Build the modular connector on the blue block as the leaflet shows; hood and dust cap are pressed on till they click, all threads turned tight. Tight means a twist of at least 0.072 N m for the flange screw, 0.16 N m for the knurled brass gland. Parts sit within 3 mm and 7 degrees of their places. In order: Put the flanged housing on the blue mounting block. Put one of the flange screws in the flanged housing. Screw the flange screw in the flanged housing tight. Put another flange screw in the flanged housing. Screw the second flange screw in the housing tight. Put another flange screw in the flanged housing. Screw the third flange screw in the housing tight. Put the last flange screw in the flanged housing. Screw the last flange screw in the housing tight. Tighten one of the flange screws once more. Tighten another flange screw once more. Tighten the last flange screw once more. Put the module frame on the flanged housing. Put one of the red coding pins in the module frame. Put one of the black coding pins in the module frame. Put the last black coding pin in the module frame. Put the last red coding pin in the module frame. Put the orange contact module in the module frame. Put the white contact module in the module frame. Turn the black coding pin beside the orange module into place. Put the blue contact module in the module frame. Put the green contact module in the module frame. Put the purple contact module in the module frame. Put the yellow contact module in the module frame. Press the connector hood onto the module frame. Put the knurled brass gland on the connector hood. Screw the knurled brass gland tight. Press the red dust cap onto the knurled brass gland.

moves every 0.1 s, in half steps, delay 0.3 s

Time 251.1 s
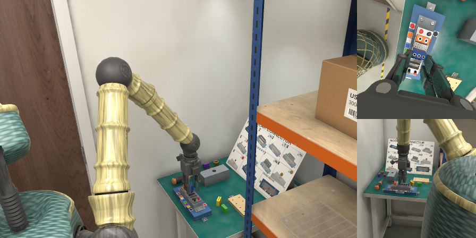C525 R502730549499600500590501544031e443579501

R500504500
R500504500
R498506499
R498506499
R498504499
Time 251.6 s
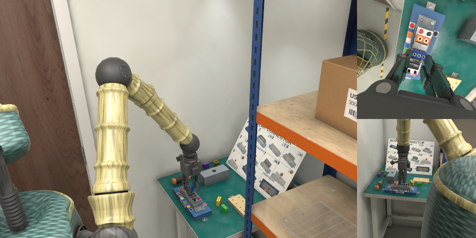C525 R502731549500600501590500544031e443579501

R500504500
R500506500
R500510500
R500512500
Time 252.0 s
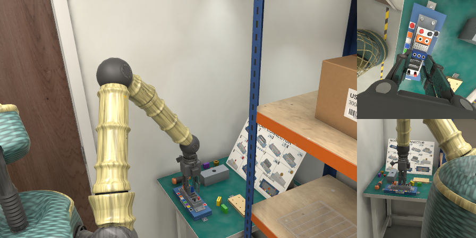C525 R502732549500600501590500544031e444580502

R498510499
R498508499
R500506500
hold
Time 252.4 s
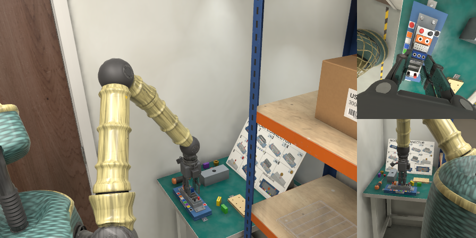C525 R502734549500600500590500544031e445580503

hold
hold
R498498499501500498511
hold
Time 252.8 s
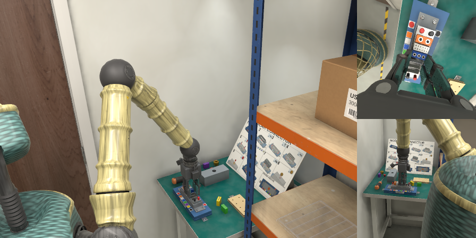C525 R502735549499600500590500544031e446581504

hold
hold
hold
R500500500
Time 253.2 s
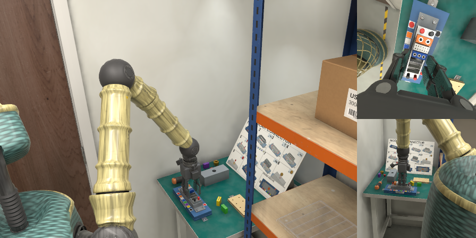C525 R502735549500600501590499544042e445581503

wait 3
R500482500
R503466497500504500500
R518464488500520500500
R535474480499540502500
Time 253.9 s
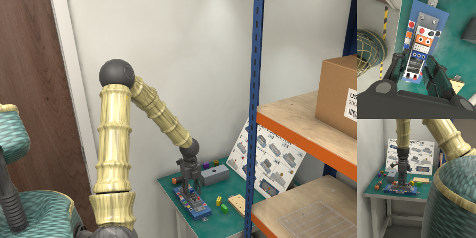C525 R502734549500600501590499544043e444580503

R547488476499554502500
R550498475500562500500
R543502475500566500500
R540502478500566500500
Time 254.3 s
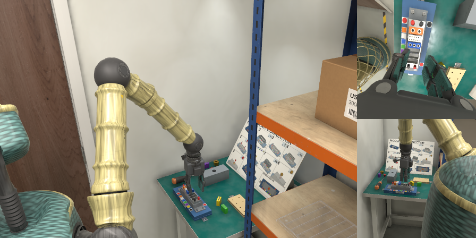C525 R508728546500600501597500524042e442579501

R540502478500566500500
R541502480500568500500
R542502479499568502500
R542504477499566502500
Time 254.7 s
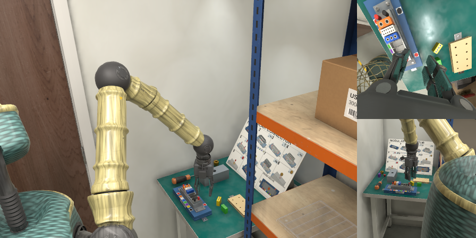C525 R519729540499600501595501468042e440585508

R545512476500564500500
R542522477498560499500
R530536485498546499500
R517544492500528500500
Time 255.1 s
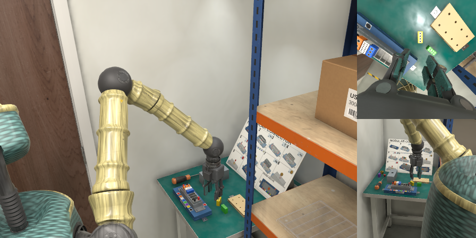C525 R528730535498600501567502426042e442592514

R507538494501512498500
R502526496
R498516499
R497508501
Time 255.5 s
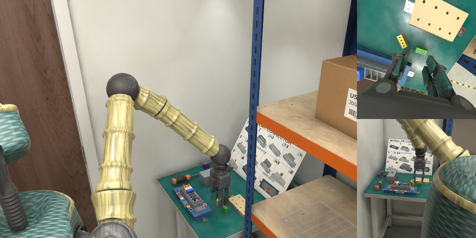C525 R533738533498600501548501412042e445598519

hold
hold
hold
R502500496500502500500
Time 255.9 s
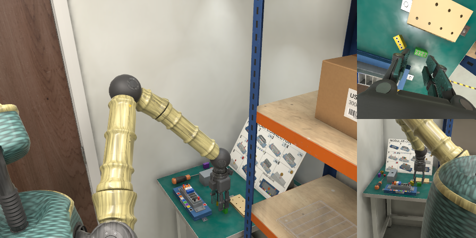C525 R533741533499600501548501412042e447600521

R505504493500504500500
R504508495
R501512498
R498514499
R498516499
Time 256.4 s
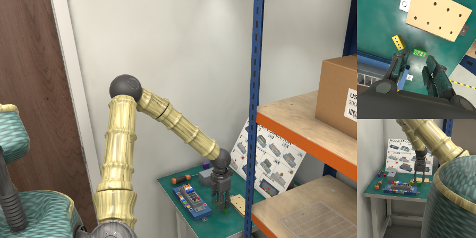C525 R534742532499600501546501411042e448600521

R501512498
R500508500
hold
hold
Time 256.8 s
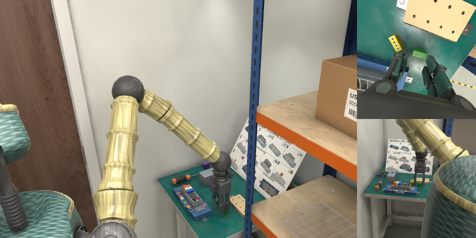C525 R534745532499600501546501411042e450602522

hold
R500498500500500500460
R500498500500500500460
R498500499500500500460
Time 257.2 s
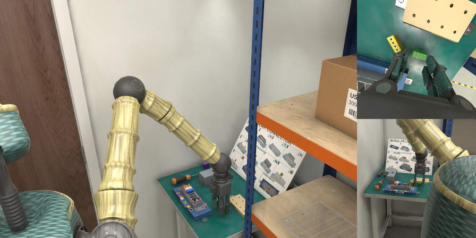C525 R534746532499600501546501411042e450602522

R498500499500500500468
hold
hold
hold
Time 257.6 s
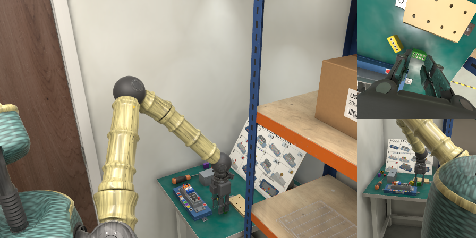C525 R534746532499600501546501411031e450602522

hold
hold
hold
R501500498
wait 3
R498484499
R496466500500496500500
R484454506500480500500
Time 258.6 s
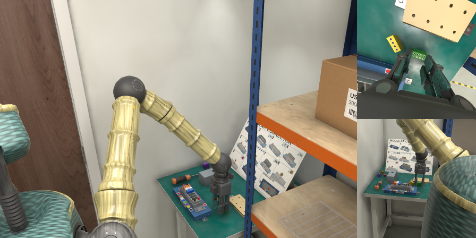C525 R534746532499600501547501411031e450602522

R470452514500462500500
R462458519500446500500
R457464519500438500500
R460470518500434500500
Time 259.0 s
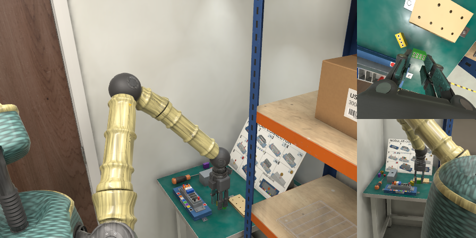C525 R531737533499600501559501419031e446596517

R460472518500432500500
R460474518500432500500
R461474516500432500500
R460474518500434500500
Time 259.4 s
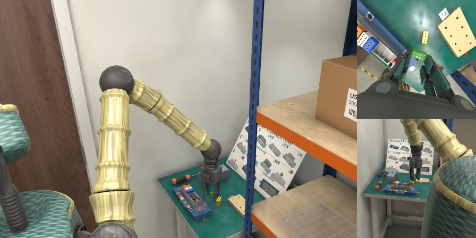C525 R522730537499600501590501457031e442586509

R459474520502434501500
R455476520500434500500
R452480521500438500500
R460504518500454500500
